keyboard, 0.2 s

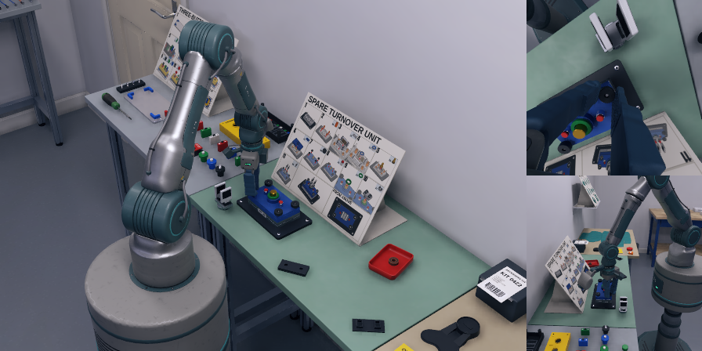R -61 1293 1748, -1 100 1, 18 0 98, 23. Base. Camera 2218, -1 58 81, 100 2 0

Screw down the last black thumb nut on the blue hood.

> d5 s3 e25 x23
